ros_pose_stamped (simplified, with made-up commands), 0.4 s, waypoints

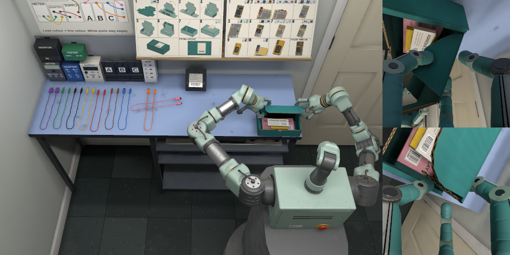R 581 -106 930, 33 48 -81, 93 1 38, 41, tips 0 -28 146, 25 15 147, -24 14 146. L 588 90 928, 29 -50 -82, 67 72 -20, 42, tips 0 28 147, 24 -16 147, -26 -15 147. Base. Camera -571 433 2421, 57 1 -82, 1 -100 -1
right_pose: {position: {x: 0.5807, y: -0.1056, z: 0.9295}, orientation: {x: -0.636, y: -0.708, z: -0.304, w: 0.040}}
right_gripper: {position: 0.0411}
right_thumb: {thumb_x: 0.0000, thumb_y: -0.0280, thumb_z: 0.1465}
right_index: {index_x: 0.0255, index_y: 0.0151, index_z: 0.1470}
right_middle: {middle_x: -0.0242, middle_y: 0.0139, middle_z: 0.1464}
left_pose: {position: {x: 0.5879, y: 0.0902, z: 0.9282}, orientation: {x: 0.323, y: 0.896, z: -0.194, w: 0.234}}
left_gripper: {position: 0.0417}
left_thumb: {thumb_x: 0.0000, thumb_y: 0.0282, thumb_z: 0.1470}
left_index: {index_x: 0.0240, index_y: -0.0157, index_z: 0.1471}
left_middle: {middle_x: -0.0256, middle_y: -0.0148, middle_z: 0.1470}
base: {forward: 0.0000, left: 0.0000, turn_left: 0.000}

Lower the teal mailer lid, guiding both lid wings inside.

right_pose: {position: {x: 0.5812, y: -0.1060, z: 0.9282}, orientation: {x: -0.636, y: -0.708, z: -0.303, w: 0.040}}
right_gripper: {position: 0.0394}
right_thumb: {thumb_x: 0.0000, thumb_y: -0.0279, thumb_z: 0.1469}
right_index: {index_x: 0.0241, index_y: 0.0129, index_z: 0.1467}
right_middle: {middle_x: -0.0238, middle_y: 0.0138, middle_z: 0.1463}
left_pose: {position: {x: 0.5882, y: 0.0895, z: 0.9275}, orientation: {x: 0.323, y: 0.896, z: -0.194, w: 0.233}}
left_gripper: {position: 0.0389}
left_thumb: {thumb_x: 0.0000, thumb_y: 0.0283, thumb_z: 0.1470}
left_index: {index_x: 0.0234, index_y: -0.0141, index_z: 0.1463}
left_middle: {middle_x: -0.0223, middle_y: -0.0146, middle_z: 0.1461}
base: {forward: -0.0001, left: 0.0000, turn_left: 0.000}
